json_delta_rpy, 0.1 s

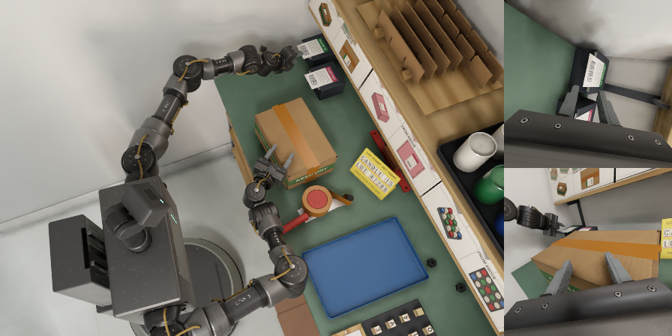R 537 276 146, 69 70 -16, 71 -70 0, 60. L 720 690 112, 75 39 -54, 57 6 82, 34. Base. Camera 295 -356 1535, 8 40 -91, 97 -25 -3

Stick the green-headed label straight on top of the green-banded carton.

{"left": {"position": {"x": 3.1, "y": 5.8, "z": -3.9}}}
